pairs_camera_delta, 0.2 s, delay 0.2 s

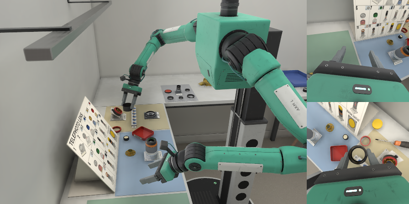R -150 21 1374, -26 97 1, -84 -23 50, 56. L -21 265 879, -76 40 50, 33 -43 84, 75. Base. Camera 776, -1 -90 -44

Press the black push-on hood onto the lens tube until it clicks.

R: position x=+46 y=+34 z=-86 rotation rx=-0.6 ry=-13.3 rz=-6.4 grip=-10 | L: position x=+0 y=+0 z=+0 | base forward=+0 left=+0 turn_left=+0.0
